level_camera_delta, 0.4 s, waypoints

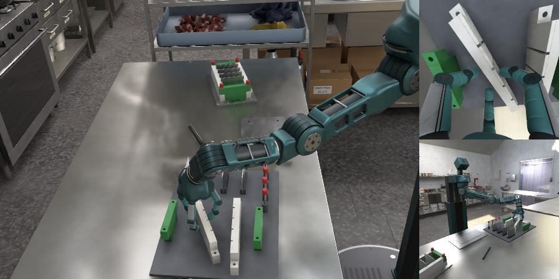R -87 888 949, 0 100 0, 71 0 -70, 46, tips 0 -31 152, 27 16 153, -27 16 153. Base. Camera 953, -4 55 83, 100 6 0

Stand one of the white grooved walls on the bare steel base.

R500500500500500500488t500508500i498499500m508496500 B500500500
